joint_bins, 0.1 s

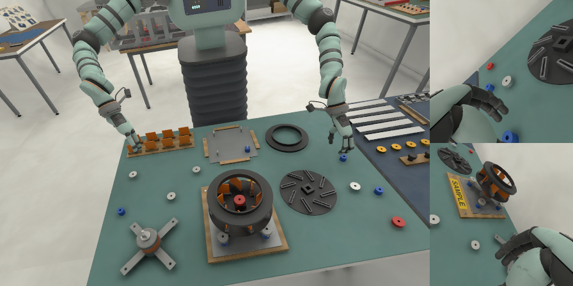R joints 35 59 -41 83 88 -52 4, 527 -327 176, 0 0 -100, 87 50 0, 40, tips 13 13 104, 18 65 105, 4 66 105. L joints 44 43 -61 55 50 -42 64, 581 353 64, -1 -1 -100, -97 -23 1, 40, tips 13 -13 105, 20 -66 105, 5 -66 105. Torso joints 402. Base. Camera 1098 -89 644, -74 3 -67, 13 99 -10

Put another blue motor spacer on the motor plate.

128 128 128 128 128 128 128 128 128 128 128 128 128 128 128 128 128 130 121 127 109 136 139 112 127 128 128 128 128 128 128 128 128 128 128 128 128 128
